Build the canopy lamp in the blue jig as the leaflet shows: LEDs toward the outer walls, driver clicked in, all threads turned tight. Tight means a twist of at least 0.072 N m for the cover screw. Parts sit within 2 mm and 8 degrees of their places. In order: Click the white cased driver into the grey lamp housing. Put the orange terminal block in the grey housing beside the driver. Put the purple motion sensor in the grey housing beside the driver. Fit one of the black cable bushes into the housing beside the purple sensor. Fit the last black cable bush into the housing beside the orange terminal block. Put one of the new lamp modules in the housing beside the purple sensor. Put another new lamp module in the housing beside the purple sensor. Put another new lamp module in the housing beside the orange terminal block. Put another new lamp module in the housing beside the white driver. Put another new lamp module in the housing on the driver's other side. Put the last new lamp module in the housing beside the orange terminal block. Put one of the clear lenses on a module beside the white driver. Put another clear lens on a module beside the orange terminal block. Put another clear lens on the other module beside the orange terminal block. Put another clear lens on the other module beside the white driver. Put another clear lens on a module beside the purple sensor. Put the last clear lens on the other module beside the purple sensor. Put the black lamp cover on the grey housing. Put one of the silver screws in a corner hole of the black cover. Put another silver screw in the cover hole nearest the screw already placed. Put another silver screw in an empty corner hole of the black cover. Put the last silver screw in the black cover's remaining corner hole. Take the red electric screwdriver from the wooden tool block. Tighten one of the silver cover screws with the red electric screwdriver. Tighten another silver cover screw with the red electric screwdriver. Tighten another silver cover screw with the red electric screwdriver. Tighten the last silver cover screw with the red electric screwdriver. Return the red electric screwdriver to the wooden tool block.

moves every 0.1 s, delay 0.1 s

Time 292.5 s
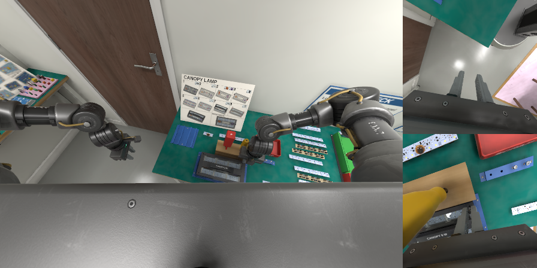C561 R559679308500600500595500468008e611578318 L411662312500600500501500400027e360561300

R500508500
R500508500
R500507500
R500507500e498502500
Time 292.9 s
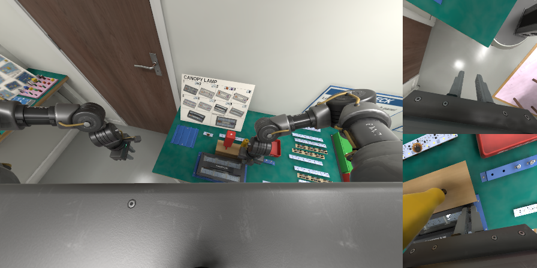C561 R558682308500600500595500468008e611580317 L411662312500600500501500400027e360561300

hold
hold
hold
hold
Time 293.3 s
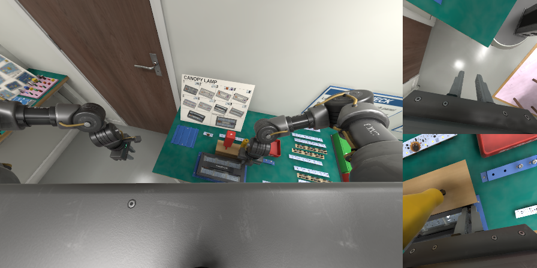C561 R558683308500600500595500468008e610581318 L411663312500600500501500400027e360562300

R500501500
R500499500
R500499499
hold
R500501499
R500502499
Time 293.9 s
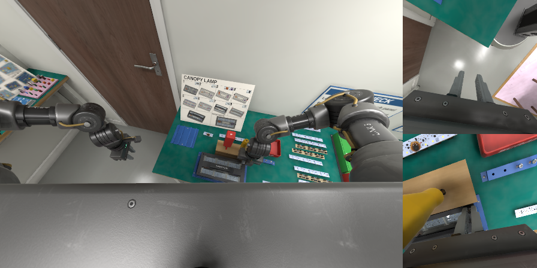C561 R558683308500600500595500468008e610580318 L411663312500600500500500400027e360562300

R500502499
R500502500
hold
R500501500
